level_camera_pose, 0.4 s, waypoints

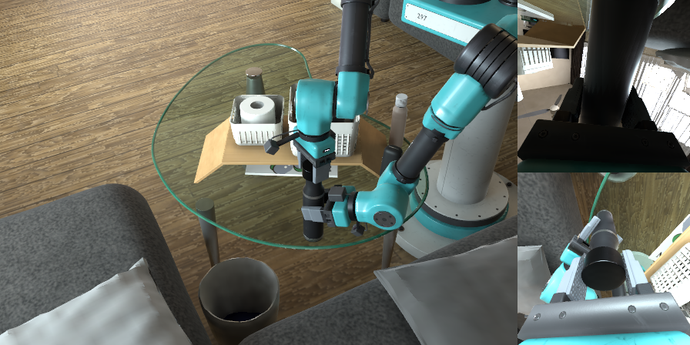R 76 805 924, -1 100 -1, -48 0 88, 51. L 73 924 926, -90 26 36, -37 0 -93, 51. Camera 1031, -4 66 75, 100 6 0
R519701481499600499452500588051 L518731482410526536463500407051

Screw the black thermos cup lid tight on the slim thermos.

R519709481499600499453500588041 L518731482410526536462500407042
